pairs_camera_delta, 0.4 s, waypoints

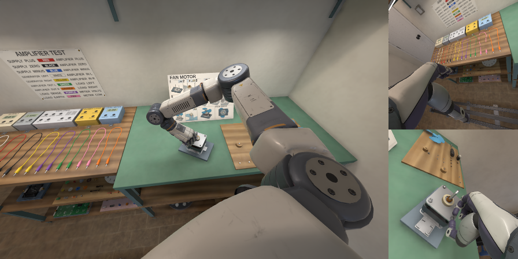R -31 65 669, 9 66 75, 97 11 -22, 4, tips 18 33 106, 19 61 108, 6 43 74, -10 40 66, -22 39 58. L -518 191 131, 0 69 73, 59 59 -55, 96, tips 15 12 123, 21 -106 124, 4 -106 125, -13 -107 122, -28 -104 102. Base. Camera 613, 0 -69 -73

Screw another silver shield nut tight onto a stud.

R: position x=+0 y=+0 z=+1 rotation rx=+0.1 ry=+0.1 rz=+0.0 grip=-4 thumb thumb_x=+0 thumb_y=+4 thumb_z=+0 index index_x=+0 index_y=-5 index_z=+0 middle middle_x=+0 middle_y=+0 middle_z=+1 ring ring_x=+0 ring_y=+0 ring_z=+0 little little_x=+0 little_y=+0 little_z=+1 | L: position x=+0 y=+0 z=+0 | base forward=+0 left=+0 turn_left=+0.0
